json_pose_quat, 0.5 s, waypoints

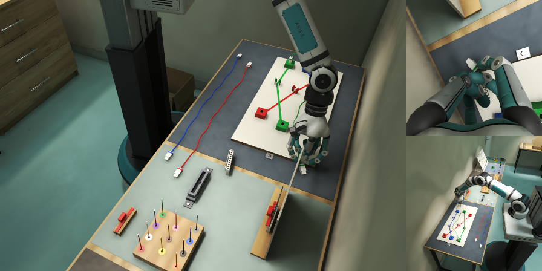R 632 -413 827, 2 -35 -94, -6 93 -35, 21, tips 0 29 98, 21 -7 147, 6 -12 115, -5 -12 115, -22 -7 147. Base. Camera 511 -1080 1582, -19 65 -73, 96 28 -1
{"arm": {"position": [0.632, -0.413, 0.827], "rotation": [0.006, -0.032, 0.983, -0.178], "gripper": 0.021, "thumb": [0.000, 0.029, 0.098], "index": [0.021, -0.007, 0.147], "middle": [0.006, -0.012, 0.115], "ring": [-0.005, -0.012, 0.115], "little": [-0.022, -0.007, 0.147]}, "base": [0.000, 0.000, 0.000]}

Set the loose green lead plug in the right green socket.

{"arm": {"position": [0.635, -0.415, 0.801], "rotation": [0.000, -0.025, 0.986, -0.165], "gripper": 0.025, "thumb": [0.000, 0.028, 0.100], "middle": [-0.010, -0.015, 0.099], "ring": [0.010, -0.014, 0.098], "little": [-0.022, -0.008, 0.147]}}
